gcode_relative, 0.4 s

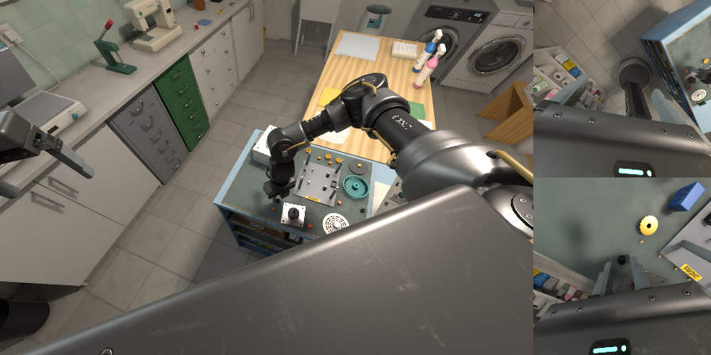R 419 -183 48, -1 0 -100, 14 -99 0, 30. L 410 280 453, 0 0 -100, 0 -100 0, 110. Base. Head -20 58. Camera 115 -24 742, 50 -18 -85, -34 -94 0

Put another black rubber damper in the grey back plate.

T1 G91 G1 X-1.5 Y1.9 Z-4.5 A0.4 B-0.2 C0.1 S30.4
